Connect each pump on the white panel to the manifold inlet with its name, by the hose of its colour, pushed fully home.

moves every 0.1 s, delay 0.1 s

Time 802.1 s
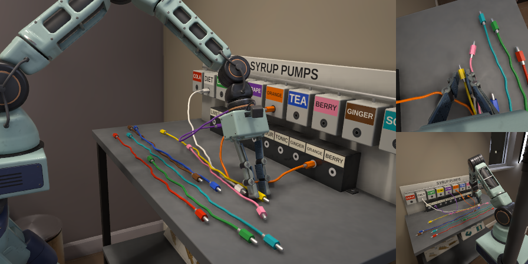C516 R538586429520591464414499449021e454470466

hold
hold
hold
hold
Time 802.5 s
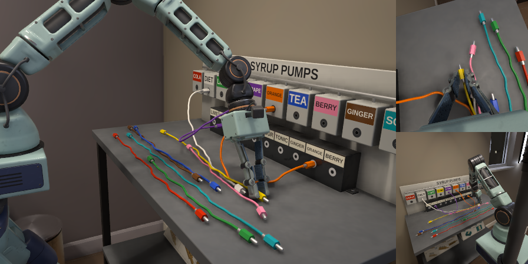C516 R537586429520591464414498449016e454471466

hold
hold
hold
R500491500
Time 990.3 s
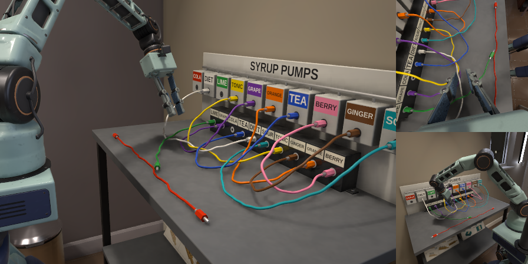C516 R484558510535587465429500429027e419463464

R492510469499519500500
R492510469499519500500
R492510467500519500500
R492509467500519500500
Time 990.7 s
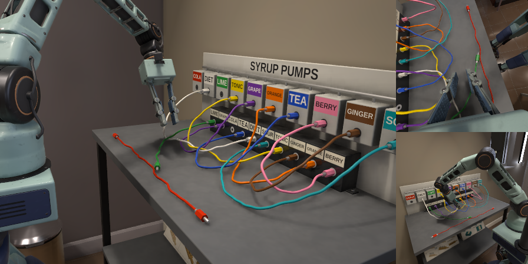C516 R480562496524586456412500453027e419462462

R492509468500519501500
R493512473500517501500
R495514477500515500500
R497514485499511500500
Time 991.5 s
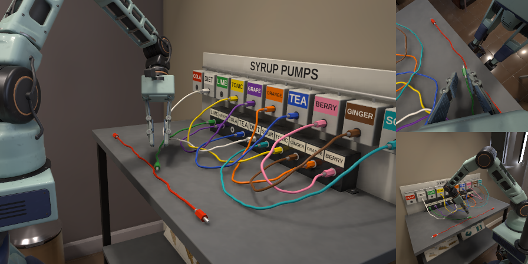C516 R475572478505586450401500489027e422461461

hold
hold
R499505495501501500494
R498511491
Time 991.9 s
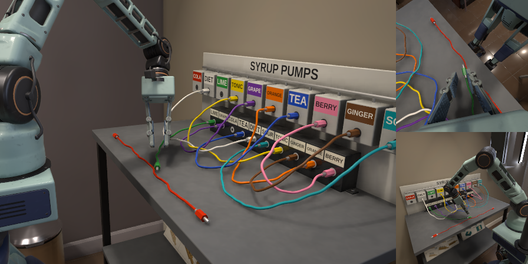C516 R475573478505586450401500489027e422461462

R498516490501501500500
R498520493
R499519495
R500514498
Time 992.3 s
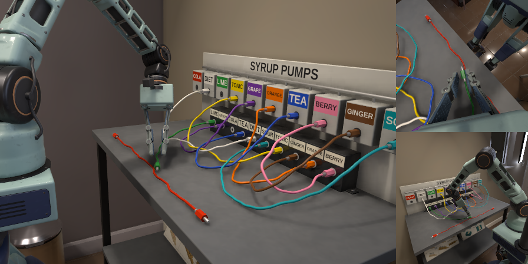C516 R474579475505587451400500491021e423462462

R500510499
R501507500
R504503501
R508500501
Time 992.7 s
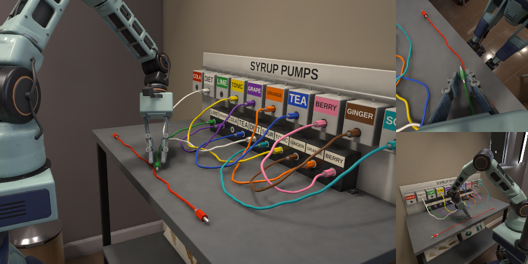C516 R474584474505587451400500491021e423464464

R510500501
R510501501
hold
R502500500
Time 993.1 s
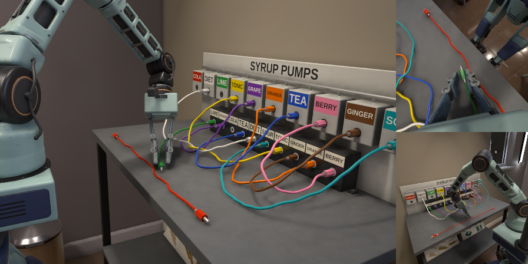C516 R478584475504587451400500491021e425465465

hold
hold
hold
hold
R500502501
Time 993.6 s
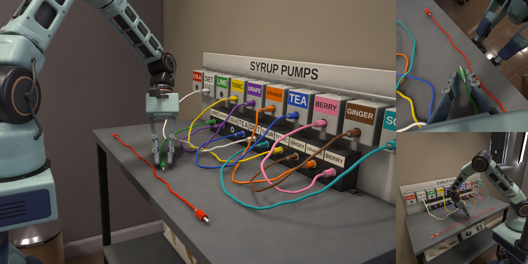C516 R478584475505587451400500491021e425466465

R500503503
R500504503
R500503500
R500502499
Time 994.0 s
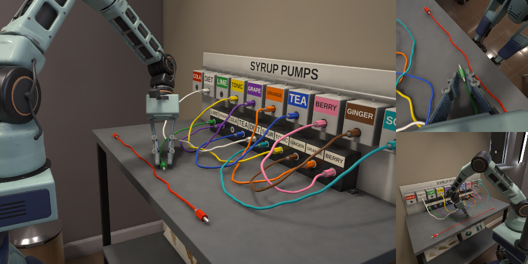C516 R478586475505587451400500491021e426466466

hold
R500500500500500500479
hold
hold
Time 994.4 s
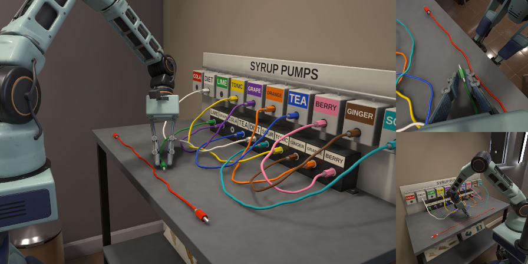C516 R478586475505587451400500491018e426467466

hold
hold
hold
hold
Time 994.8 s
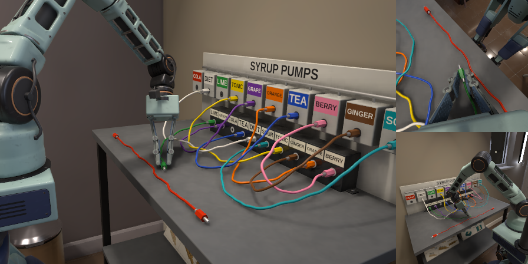C516 R478586475505587451400500491016e426466466

hold
R500493505
R499484509500498500500
R499476512500492500500
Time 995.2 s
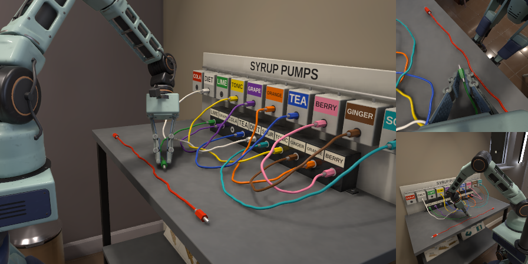C516 R478584477505587451400500490016e426466466

R499472512500487500500
R499469512500484500500
R500466512499482500500
R501465512499481500500
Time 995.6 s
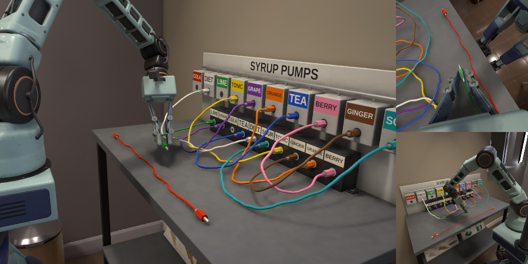C516 R478571482515587454405500470016e421461461

R502466512500481500500
R503466512500481500500
R504467513499482500500
R505469516499482500500
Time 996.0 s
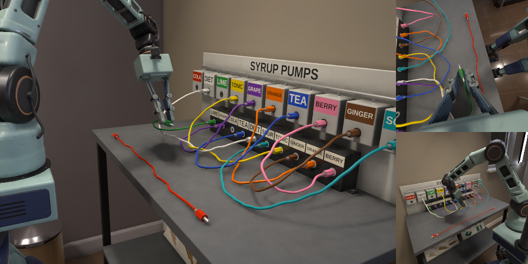C516 R479556487528587460417500444016e417454452

R506471519499481500500
R508474522500481500500
R510478526500481500500
R512485528500482500500
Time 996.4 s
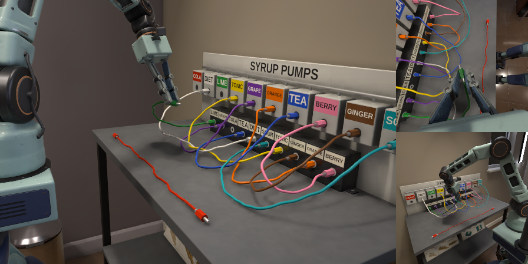C516 R482543496538587469437500423015e416451447

R512490530500481500500
R512493532500481500500
R513496533500481499500
R514499533501481499500
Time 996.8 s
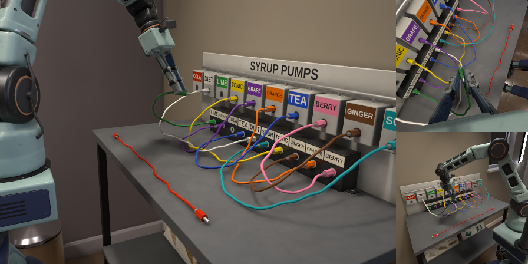C516 R488539509545587480461499408015e417452449

R514500532501481500500
R514500531501481500500
R513501532501481500500
R513501533500481500500
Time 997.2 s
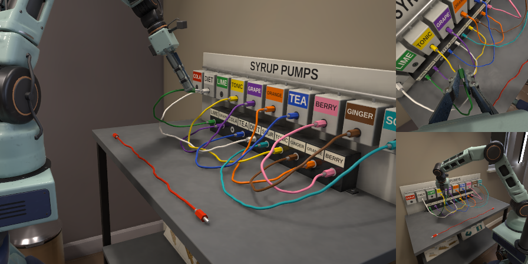C516 R494539523549587494489500401015e420454452

R514502532500481500500
R514502532501481500500
R514503531501481499500
R514506531501481499500
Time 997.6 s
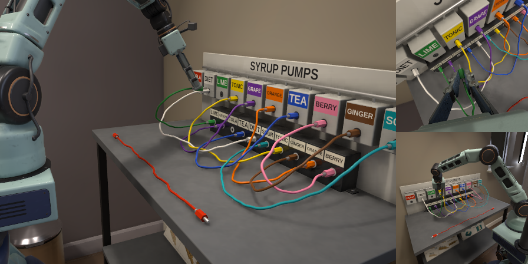C516 R501540537549587508517499402015e426458456

R514509530501482500500
R515512526501483500500
R516513521501485500500
R513512515501491500500
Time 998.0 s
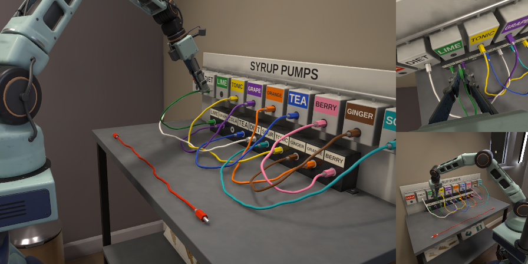C516 R508544549545587521543500410015e434463460

R511509509
R506506505500499500500
R503502502
R501501501
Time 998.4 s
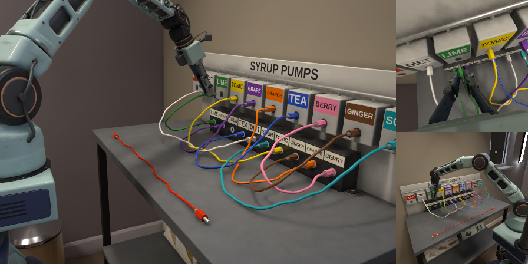C516 R512548553544587524548500412015e439467462

hold
hold
hold
R502500501500502500500
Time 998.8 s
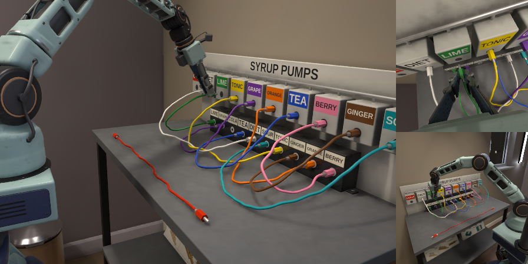C516 R512548553544587524548500412015e439467463

R504501502500504500500
R504502503500504500500
R504501503500503500500
R505500503
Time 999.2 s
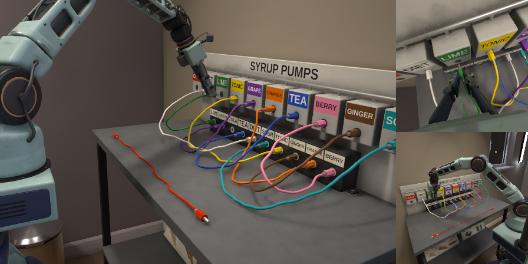C516 R513548554545587522544500410015e439469464

R505500503
R505500503
R505500503
R506500503
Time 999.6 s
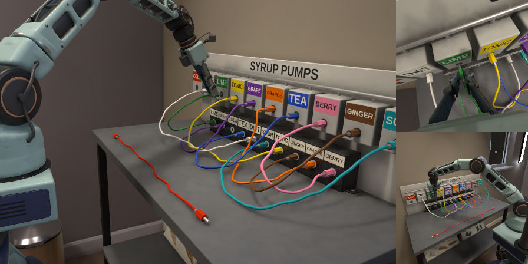C516 R515548555545587521543500410015e440472466

R507500504
R509500505
R511499506
R513499507
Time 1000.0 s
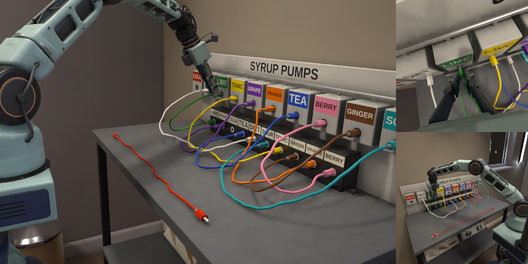C516 R517548556544587521543500410015e442474467

R513499507
R516499508
R518499509
R518499509
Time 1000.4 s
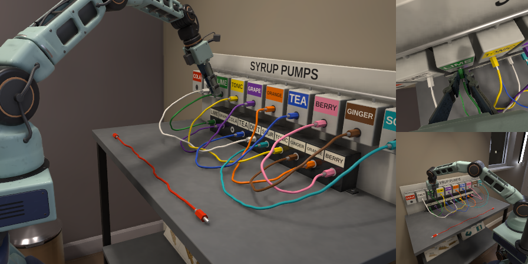C516 R518548557542589519543499410015e445478469

hold
R513500506
R509501504
R507500502
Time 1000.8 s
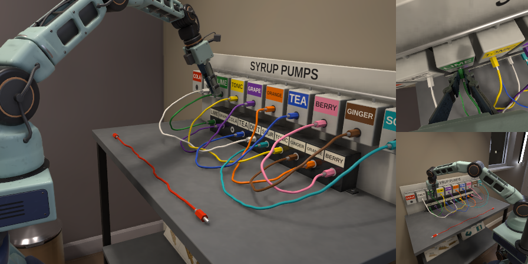C516 R518548557542589520543499410015e445478469

R505500501
hold
hold
R503500501500500499510
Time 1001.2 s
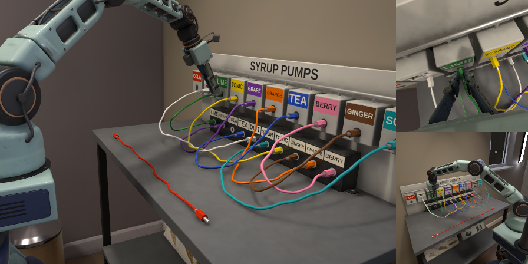C516 R518548557543588521543500410015e443475468

R501500500500500500506
R499502499500499500500
R498502498501497499500
R499503499501496499500
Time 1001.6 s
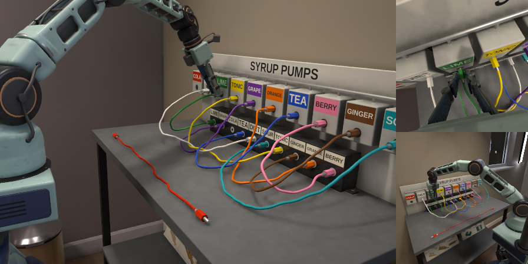C516 R518549557543588521544500410022e443475468

R500503498500497499500
R500502499500498499500
hold
hold
